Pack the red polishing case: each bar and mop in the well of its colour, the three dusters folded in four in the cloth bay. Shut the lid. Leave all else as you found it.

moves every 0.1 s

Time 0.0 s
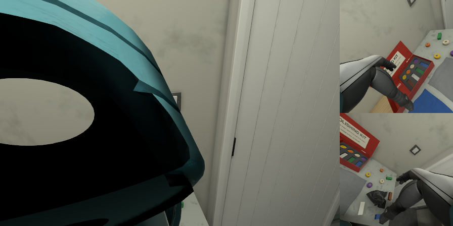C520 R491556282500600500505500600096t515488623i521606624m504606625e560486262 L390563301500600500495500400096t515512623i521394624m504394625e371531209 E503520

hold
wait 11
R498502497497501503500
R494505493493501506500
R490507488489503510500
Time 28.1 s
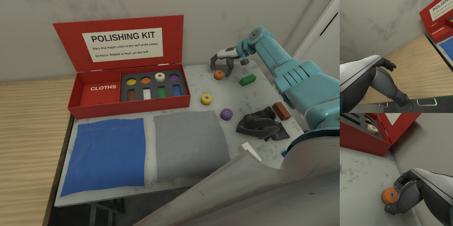C555 R561634405500600500425500566060t515510624i522584625m504585625e580574322 L367549229500600500552500415096t515512623i521394624m504394625e403518142 E469554

R499509500
R500504500
hold
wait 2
Rt501506500i500495500m500495500
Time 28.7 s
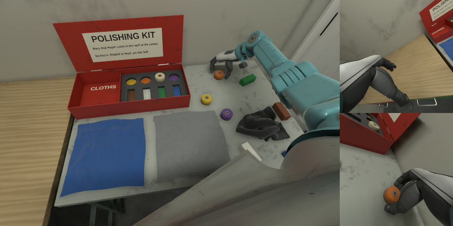C555 R561637405500600500425500566060t515510624i522584625m504585625e579575322 L367549229500600500552500415096t515512623i521394624m504394625e403518142 E469554

hold
Ri500495500m500495500
Rt500504500i500495500m500495500
Rt500504500i500495500m500495500
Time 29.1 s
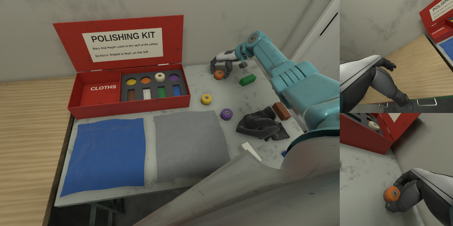C555 R561637405500600500425500566048t515515624i521579625m504579625e579575322 L367549229500600500552500415096t515512623i521394624m504394625e403518142 E469554

Ri500495500m500495500
Rt500504500i500495500m500495500
Rt500499500i499500500m500495500
Ri500501500m500495500
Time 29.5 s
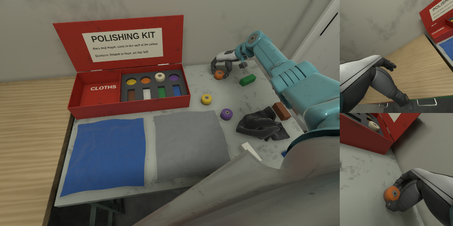C555 R561637405500600500425500566042t515516625i521575626m504573626e579575322 L367549229500600500552500415096t515512623i521394624m504394625e403518142 E469554

Rt500503500i500497500m500499500
Rt500510499i500494499m500499499
Rt501516498i500491499m500498499
Ri499492498
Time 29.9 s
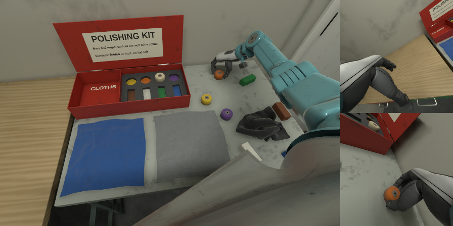C555 R561637405500600500425500566039t515519624i521573625m504573625e579575322 L367549229500600500552500415096t515512623i521394624m504394625e403518142 E469554

Rt501514497i499490498m500495498
hold
hold
R500494500m501495499
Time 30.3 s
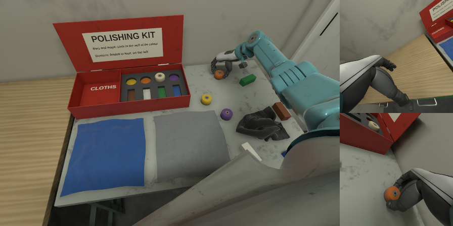C555 R561637405500600500425500566038t515519624i521573625m504572625e579575322 L367549229500600500552500415096t515512623i521394624m504394625e403518142 E469554

R500485500
R500472500
R500462500
R498456499
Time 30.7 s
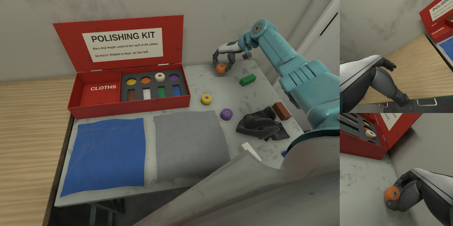C555 R560624405500600500425500567038t515519624i521573625m504572625e584573321 L367549229500600500552500415096t515512623i521394624m504394625e403518142 E469554

R493455498
R481461496500498500500
R469470494500496500500e501493503
R459484492500494500500e495499504
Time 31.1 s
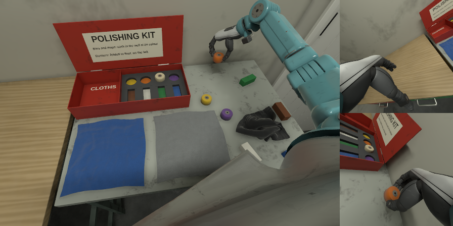C555 R551610403501600501423500564038t515519624i521573625m504572625e587570321 L367549229500600500552500415096t515512623i521394624m504394625e403518142 E469554

R455494491499494500500
R453499490499494501500
R453499490500494501500
R453500490500494501500
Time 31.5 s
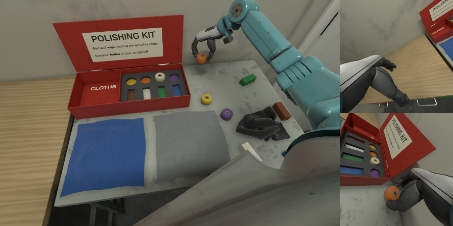C555 R532609399500600500418500557038t515519624i521573625m504572625e581572323 L367549229500600500552500415096t515512623i521394624m504394625e403517142 E469554

R454500490500494500500
R454501490500494500500
R453501490500494500500
R453500491500494501500
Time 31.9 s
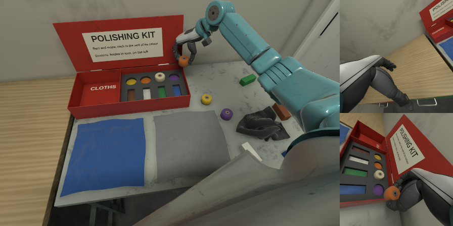C555 R513609395500600500413500549038t515519624i521573625m504572625e572574325 L367549229500600500552500415096t515512623i521394624m504394625e403517142 E469554

R453500491500495501500
R453500490500495500500
R453500490500494500500
R454500490500494500500
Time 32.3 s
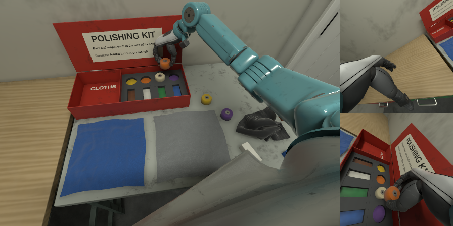C555 R493609391500600500409500542038t515519624i521573625m504572625e560575327 L367549229500600500552500415096t515512623i521394624m504394625e403517142 E469554

R454500490500494500500
R455504491501494500500
R459510493501494501500
R472518496
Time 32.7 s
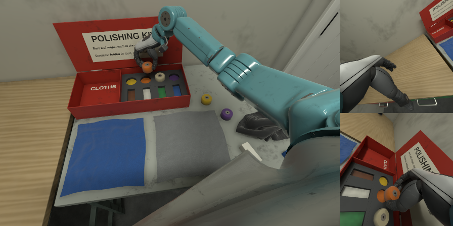C555 R475612387500600500406500535038t515519624i521573625m504572625e546574328 L367549229500600500552500415096t515512623i521394624m504394625e403517142 E469554

R485523500500499500500
R494526502
R498525503
R500520502
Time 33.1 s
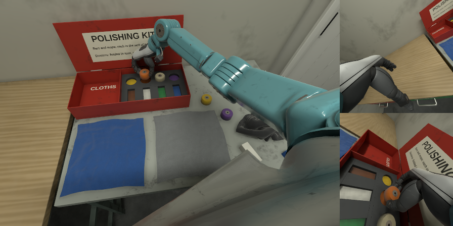C555 R473622388500600500406500534038t515519624i521573625m504572625e541575326 L367549229500600500552500415096t515512623i521394624m504394625e403517142 E469554

R500513501
R500506501
hold
hold
hold
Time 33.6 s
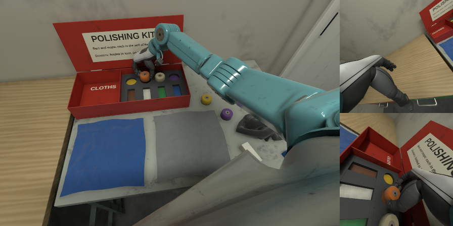C555 R473625388500600500406500534038t515519624i521573625m504572625e540575326 L367549229500600500552500415096t515512623i521394624m504394625e403517142 E469554

R501500500
R501501500
R501503499
R501505499
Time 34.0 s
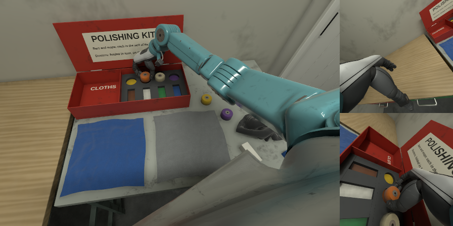C555 R473625388500600500406500534038t515519624i521573625m504572625e540576326 L367549229500600500552500415096t515512623i521394624m504394625e403517142 E469554

R501506499
R500506500
R500505500
hold
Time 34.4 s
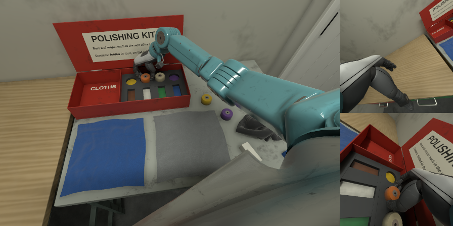C555 R473628388500600500406500534038t515519624i521573625m504572625e540576325 L367549229500600500552500415096t515512623i521394624m504394625e403517142 E469554

R500501500
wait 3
Rt500507499i500495499m500498499
R500500500t501500500i500499500m500499500
Rt500499500i500501500m500501500
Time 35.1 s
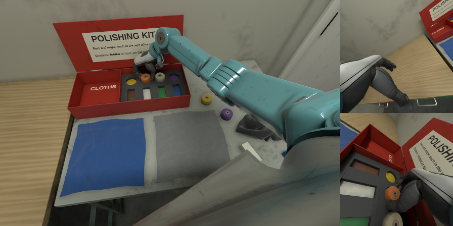C555 R473628388500600500406500534040t515518624i521573625m504572625e539576325 L367549229500600500552500415096t515512623i521394624m504394625e403517142 E469554

Rt500499500i500502500m500502500
Rt500499500i500502500m500503500
Rt500498500i500503500m500503500
Rt500498500
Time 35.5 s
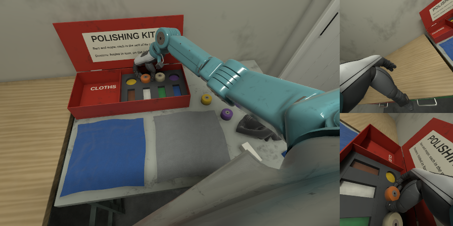C555 R473628388500600500406500534045t515516624i521576625m504576625e539576325 L367549229500600500552500415096t515512623i521394624m504394625e403517142 E469554

hold
Rt499500500m500502500
Rt500501500
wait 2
R500496500
R500491500
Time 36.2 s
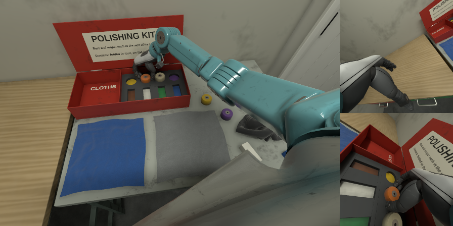C555 R473627388500600500406500534046t515516624i521577625m504578625e540576325 L367549229500600500552500415096t515512623i521394624m504394625e403517142 E469554

R500483500
R501475499
R505466497
R511463493500501500500t500499500i500502500m500501500
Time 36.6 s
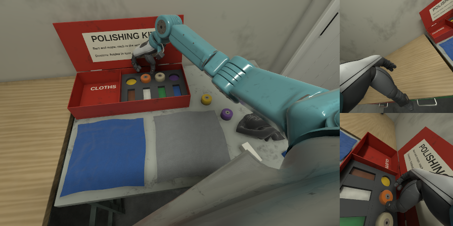C555 R475615387500600501406500535046t515516624i521577625m504578625e543575327 L367549229500600500552500415096t515512623i521394624m504394625e403517142 E469554

R525474489499505500500
R537488487499508500500t500498500i500502500m500502500
R544497486499509500500
R544499486500509500500t500498500i500502500m500502500e549508488
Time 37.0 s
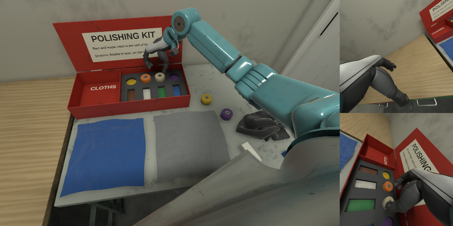C555 R490610382500600500411500545050t515514624i521579625m504580625e558579325 L367549229500600500552500415096t515512623i521394624m504394625e403518142 E469554

R544500485500509500500t500498500
R544500485499509500500t500498500i500502500m500502500
R544500486499508500500t500498500
R544500486499508500500t500498500i500502500m500502500
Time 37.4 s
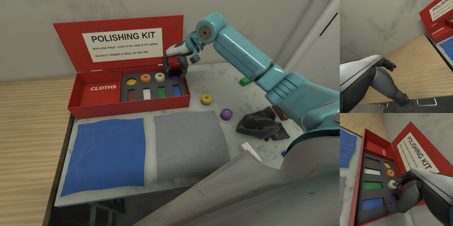C555 R508610376500600500417500556054t515512624i521581625m504582625e578580318 L367549229500600500552500415096t515512623i521394624m504394625e403518142 E469554

R544500486500509500500
R545500486500509500500t500498500i500502500m500502500
R545500486499509500500
R544502486499509499500t500498500i500502500m500502500
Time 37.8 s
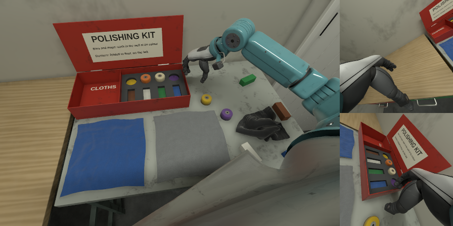C555 R527610370500600500425500566058t515511624i521583625m504583625e596576309 L367549229500600500552500415096t515512623i521394624m504394625e403518142 E469554

R541509486499509499500e534487474
R537518488500508500500
R525531492500505500500
R513540496
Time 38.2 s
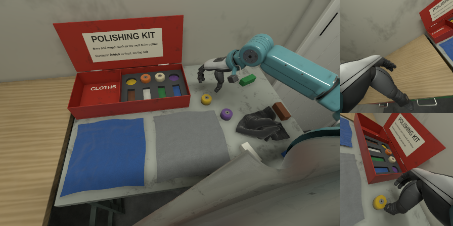C555 R539619366500600500431500573060t515510624i521584625m504584625e608573299 L367549229500600500552500415096t515512623i521394624m504394625e403518142 E469554

R505542498
R501537499
R500529500
R500522500
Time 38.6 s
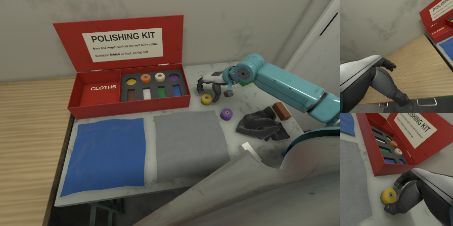C555 R540633366500600500431500573060t515510624i521584625m504585625e606579296 L367549229500600500552500415096t515512623i521394624m504394625e403518142 E469554

R500515500
R500509500
hold
hold
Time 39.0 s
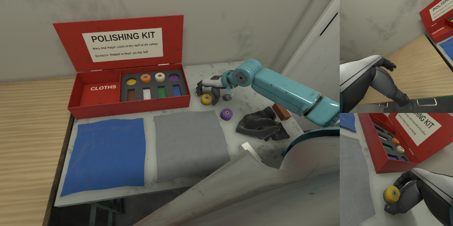C555 R540637366500600500431500573060t515510624i521584625m504585625e604581295 L367549229500600500552500415096t515512623i521394624m504394625e403518142 E469554

hold
Rt500506500i500495500m500495500
hold
Ri500495500m500495500
Rt500504500i500495500m500495500
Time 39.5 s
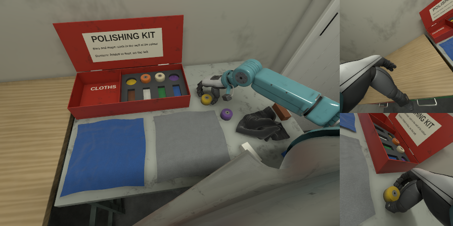C555 R540637366500600500431500573049t515515624i521579625m504579625e604581295 L367549229500600500552500415096t515512623i521394624m504394625e403518142 E469554

Rt500504500i500495500m500495500
Ri500495500m500495500
R500501500t500504500i500495500m500495500
Rt500499500i500499500m500495500
Ri500501500m500495500
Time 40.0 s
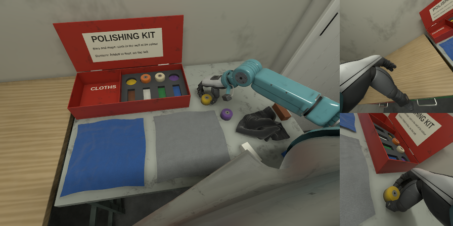C555 R540637366500600500431500573042t515517624i521575626m504573626e604581295 L367549229500600500552500415096t515512623i521394624m504394625e403518142 E469554

Rt501505499i500497499m500499499
Rt501511499i500493499m500499499
Rt501516498i500491499m500498499
Rt501514498m500497499
Rt501514498i499491498m500495499
Rt501513498i499490498
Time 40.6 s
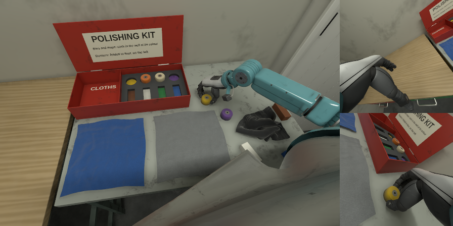C555 R540637366500600500431500573038t515519624i521573625m504572625e604581295 L367549229500600500552500415096t515512623i521394624m504394625e403518142 E469554

hold
hold
R500494500
R500486500
R500473500
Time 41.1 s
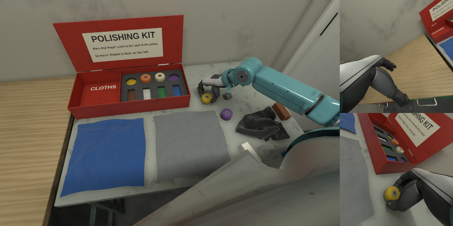C555 R540634365500600500431500573038t515519624i521573625m504572625e605580295 L367549229500600500552500415096t515512623i521394624m504394625e403518142 E469554

R500463500
R498456501
R494456502
R483461504500499500500
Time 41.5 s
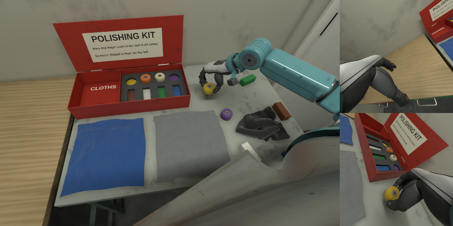C555 R539618366500600500431500573038t515519624i521573625m504572625e608573299 L367549229500600500552500415096t515512623i521394624m504394625e403518142 E469554

R472470507499498500500
R462482509499496500500
R457492510500496500500
R455498510500496500500
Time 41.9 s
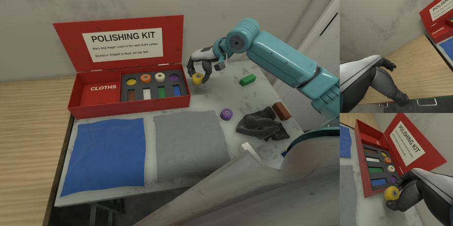C555 R525609369501600499428501570038t515519624i521573625m504572625e598575309 L367549229500600500552500415096t515512623i521394624m504394625e403517142 E469554

R454500510500496501500
R454500510501496501500
R455500510501496500500
R455500510500496500500
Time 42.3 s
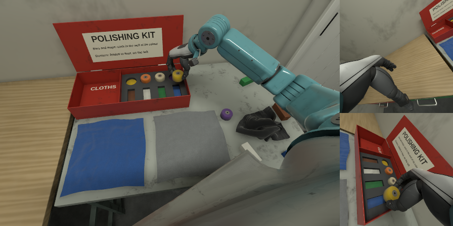C555 R506609373500600500424501566038t515519624i521573625m504572625e581581317 L367549229500600500552500415096t515512623i521394624m504394625e403517142 E469554

R455500510500496500500
R455500510501496501500
R455500510501496501500
R455500510500497500500
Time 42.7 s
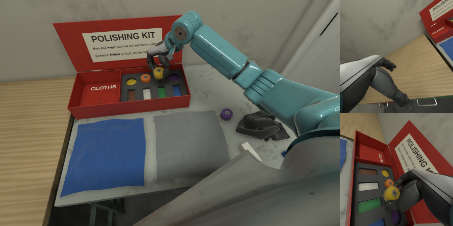C555 R487609377500600499421500561038t515519624i521573625m504572625e563581323 L367549229500600500552500415096t515512623i521394624m504394625e403517142 E469554

R455499510500497500500
R455500510501496500500
R455501510501496501500
R458505510501496501500
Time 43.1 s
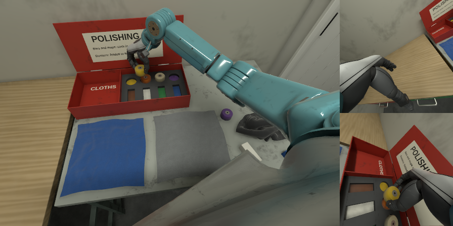C555 R469610381500600499418501557038t515519624i521573625m504572625e544577326 L367549229500600500552500415096t515512623i521394624m504394625e403517142 E469554

R463511510500497500500
R475518508500498500500t500513497m500497499
R487523506
R496526504
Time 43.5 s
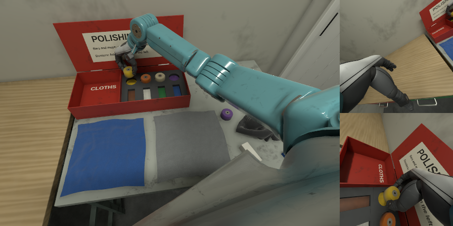C555 R457616385500600499416501554038t514519624i521573625m504572625e531573325 L367549229500600500552500415096t515512623i521394624m504394625e403517142 E469554

R499525503
R500519502
R500512502
hold
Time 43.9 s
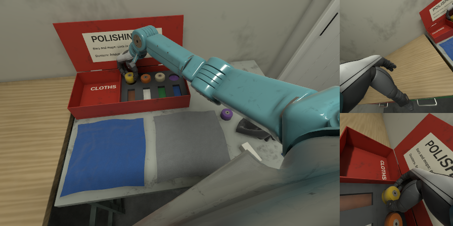C555 R457624386500600499416500554038t514519624i521573625m504572625e529574324 L367549229500600500552500415096t515512623i521394624m504394625e403518142 E469554

hold
R500500500
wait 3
R500501500
R500503500
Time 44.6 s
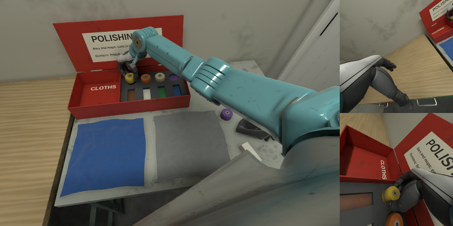C555 R457625386500600499416500554038t514519624i521573625m504572625e528574324 L367549229500600500552500415096t515512623i521394624m504394625e403518142 E469554

R500505500
R500506500
R500505500
R500504500
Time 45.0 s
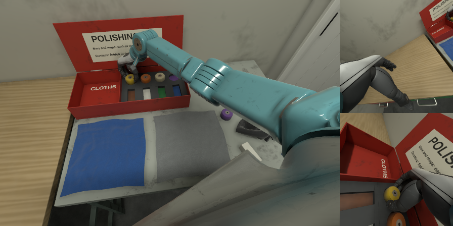C555 R457627386500600499416500554038t514519624i521573625m504572625e528574323 L367549229500600500552500415096t515512623i521394624m504394625e403518142 E469554

R500503500
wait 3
Rt501506499i500496499m500498499
Rt499500500i500499500m500499500
Rt500499500i500501500m500501500
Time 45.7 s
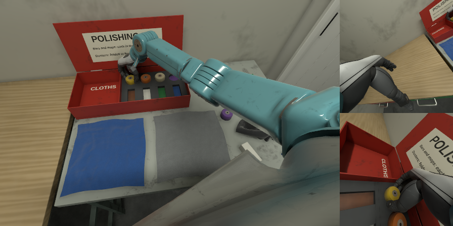C555 R457628386500600499416500554040t514518624i521573625m504572625e527574323 L367549229500600500552500415096t515512623i521394624m504394625e403518142 E469554

Rt500499500i500502500m500502500
Rt500499500i500502500m500503500
Rt500498500i500503500m500503500
hold
Rm500502500
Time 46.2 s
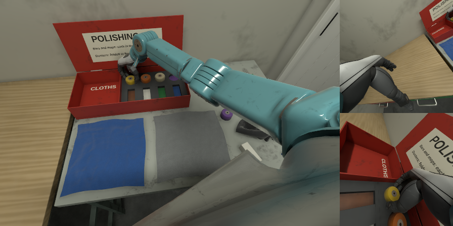C555 R457628386500600499416500554046t514515624i521577625m504576625e527574323 L367549229500600500552500415096t515512623i521394624m504394625e403518142 E469554

Rt501500500
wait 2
R500496500
R500491500
R500483500
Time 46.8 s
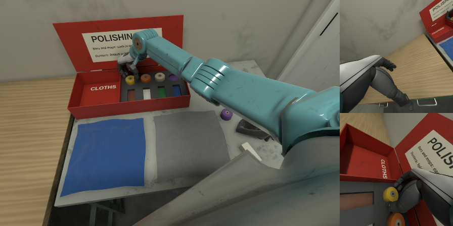C555 R457625386500600499416500554047t515516624i521577625m504577625e528574323 L367549229500600500552500415096t515512623i521394624m504394625e403518142 E469554

R501474499
R505466496
R512464492i500501500m500501500
R525475487500501500500
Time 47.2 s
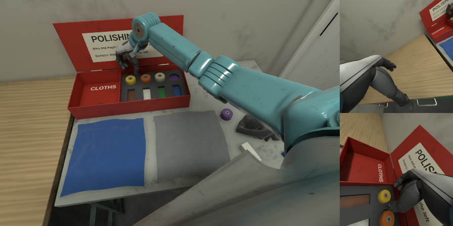C555 R460612384500600500416500554047t515516624i521578625m504578625e534574325 L367549229500600500552500415096t515512623i521394624m504394625e403518142 E469554

R536489484500502500500t500499500i500502500m500502500
R543498483i500501500
R544500483499502500500t500498500i500501500
R544501483499502499500
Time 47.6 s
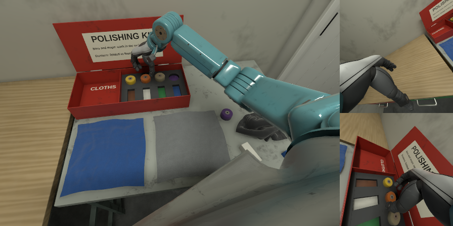C555 R478610377500600500418500557050t515514624i521579625m504579625e552581324 L367549229500600500552500415096t515512623i521394624m504394625e403518142 E469554

R543501483499502499500i500501500m501501500
R543501483499502500500
R544500483500502500500t501499500i500502500m500502500
R544500483500502500500
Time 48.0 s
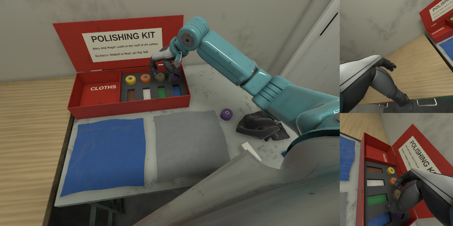C555 R496610370500600501419499559052t515514624i521580625m504581625e571584319 L367549229500600500552500415096t515512623i521394624m504394625e403518142 E469554

R543500483t500498500
R543501484499502500500
R543500484i500501500m500501500
R543500483499502499500t500499500
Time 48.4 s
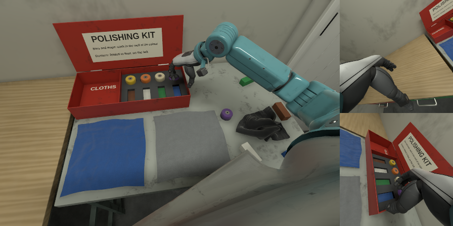C555 R514610363500600500421499561054t515512624i521581625m504582625e589581311 L367549229500600500552500415096t515512623i521394624m504394625e403518142 E469554

R543500483500502499500t500499500i500502500m500501500
R544501484500502500500i500501500m500501500
R544500484500502500500t500499500i500501500m500502500
R542500483499502500500t500499500i500501500m500501500e534479469
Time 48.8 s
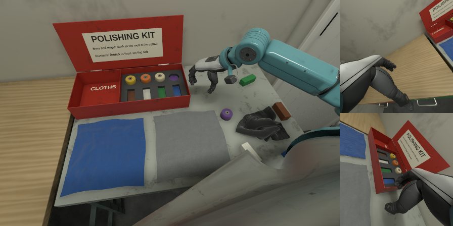C555 R532610356500600501423499564056t515511624i521583625m504583625e608570301 L367549229500600500552500415096t515512623i521394624m504394625e403518142 E469554

R542501482499502499500t500498500m500501500e524496463
R543501483499502499500i500501500e517509458
R544503483500502499500i500501500m500501500e512513455
R543510484500502499500
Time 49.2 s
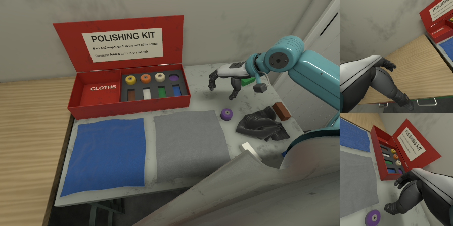C555 R549611349500600501424499565059t515510624i521584625m504584625e616572284 L367549229500600500552500415096t515512623i521394624m504394625e403518142 E469554

R538519486500502499500
R525531491
R513540496
R504541498
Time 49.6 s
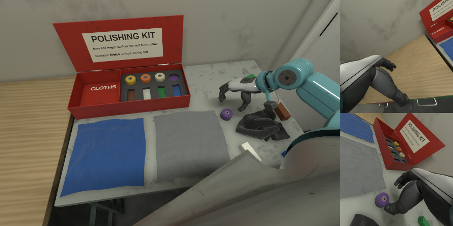C555 R558624346500600501425500566059t515510624i521584625m504584625e616577271 L367549229500600500552500415096t515512623i521394624m504394625e403518142 E469554

R501536499
R500529500
R500522500
R500514500
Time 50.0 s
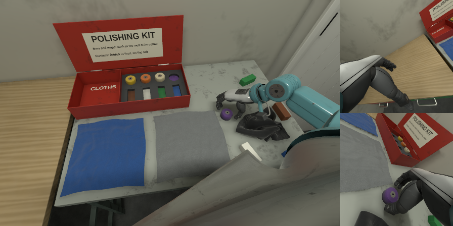C555 R558635346501600501425500566059t515510624i521584625m504584625e614580270 L367549229500600500552500415096t515512623i521394624m504394625e403518142 E469554

R500509500
hold
hold
R500500500
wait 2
Rt500506500i500495500m500495500
